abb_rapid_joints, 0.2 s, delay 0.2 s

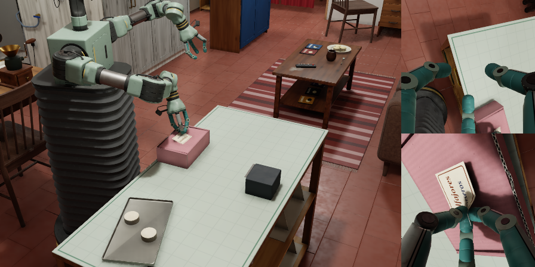R joints 80 9 -106 104 99 -117 32, 469 -42 98, 32 -28 -90, -23 90 -36, 0, tips 0 -7 146, 4 5 146, -6 1 146. L joints 102 66 -86 127 -142 113 22, 475 344 335, 45 14 -88, 89 -4 45, 50, tips 0 33 146, 29 -16 147, -29 -17 147. Torso joints 414. Base. Camera 875 -1741 1097, -16 85 -50, 98 18 -1
T_ROB_R: MoveAbsJ [80.4,9.0,-106.1,104.2,99.1,-117.2,32.1], vmax, fine, tool0;
T_ROB_R: g_MoveTo 0.0;
T_ROB_R: Set_thumb [0.0,-7.3,145.9];
T_ROB_R: Set_index [4.0,5.4,146.2];
T_ROB_R: Set_middle [-6.4,0.7,146.2];
T_ROB_L: MoveAbsJ [101.6,66.1,-85.8,127.3,-142.1,113.4,22.0], vmax, fine, tool0;
T_ROB_L: g_MoveTo 50.4;
T_ROB_L: Set_thumb [0.0,33.2,146.3];
T_ROB_L: Set_index [28.7,-16.5,146.8];
T_ROB_L: Set_middle [-28.9,-16.5,146.8];
Set_torso [414.4];
Set_base [0.0,0.0,0.0];

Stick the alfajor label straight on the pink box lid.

T_ROB_R: MoveAbsJ [79.8,10.4,-105.7,107.2,96.5,-116.9,27.8], vmax, fine, tool0;
T_ROB_R: g_MoveTo 8.9;
T_ROB_R: Set_thumb [0.0,6.1,137.7];
T_ROB_R: Set_index [-13.2,-7.6,133.0];
T_ROB_R: Set_middle [13.8,-8.2,133.0];
T_ROB_L: g_MoveTo 50.6;
T_ROB_L: Set_thumb [0.0,32.5,146.4];
T_ROB_L: Set_index [28.4,-16.9,146.7];
T_ROB_L: Set_middle [-29.0,-16.5,146.8];
